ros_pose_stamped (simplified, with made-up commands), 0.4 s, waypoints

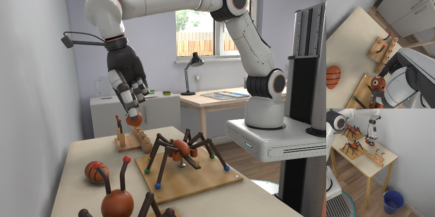R 602 203 854, -27 42 -87, 2 -90 -44, 25, tips 21 34 176, 21 97 177, 9 64 90, -14 61 80, -31 59 73. Base. Camera 582 763 992, -12 -97 -21, -99 13 -5
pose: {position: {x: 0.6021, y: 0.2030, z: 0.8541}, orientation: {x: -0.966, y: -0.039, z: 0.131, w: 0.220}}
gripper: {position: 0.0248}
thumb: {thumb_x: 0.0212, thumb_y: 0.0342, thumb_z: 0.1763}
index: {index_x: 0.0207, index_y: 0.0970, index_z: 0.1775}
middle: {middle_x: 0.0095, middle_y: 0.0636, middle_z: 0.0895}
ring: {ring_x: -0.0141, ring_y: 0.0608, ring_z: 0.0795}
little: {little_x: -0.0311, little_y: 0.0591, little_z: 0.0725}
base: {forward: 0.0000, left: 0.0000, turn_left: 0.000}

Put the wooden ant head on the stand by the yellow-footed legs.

pose: {position: {x: 0.5773, y: 0.2036, z: 0.8546}, orientation: {x: -0.954, y: 0.110, z: 0.147, w: 0.235}}
gripper: {position: 0.0090}
thumb: {thumb_x: 0.0223, thumb_y: 0.0682, thumb_z: 0.1663}
index: {index_x: 0.0259, index_y: 0.0652, index_z: 0.1671}
middle: {middle_x: 0.0095, middle_y: 0.0634, middle_z: 0.0901}
ring: {ring_x: -0.0143, ring_y: 0.0612, ring_z: 0.0789}
little: {little_x: -0.0305, little_y: 0.0590, little_z: 0.0727}
base: {forward: -0.0003, left: 0.0000, turn_left: 0.000}
